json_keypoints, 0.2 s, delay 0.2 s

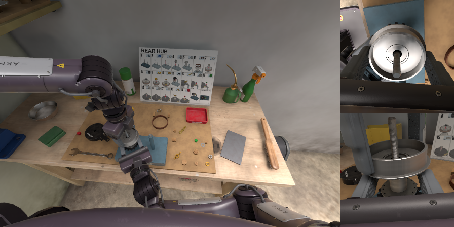R 390 199 125, 86 51 0, 51 -86 0, 55. L 391 200 157, 0 0 -100, 97 -23 0, 79. Base. Camera 131 8 628, 63 5 -78, 8 -100 0
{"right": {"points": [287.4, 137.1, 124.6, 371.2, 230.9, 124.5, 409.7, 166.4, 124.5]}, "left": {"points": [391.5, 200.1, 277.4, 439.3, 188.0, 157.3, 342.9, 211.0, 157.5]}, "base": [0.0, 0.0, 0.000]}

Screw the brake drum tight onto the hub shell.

{"right": {"points": [287.9, 137.0, 124.8, 374.1, 226.5, 124.8, 407.6, 170.6, 124.6]}, "left": {"points": [391.0, 199.5, 277.5, 411.9, 157.9, 157.5, 369.0, 240.7, 157.6]}, "base": [-0.1, -0.1, 0.000]}
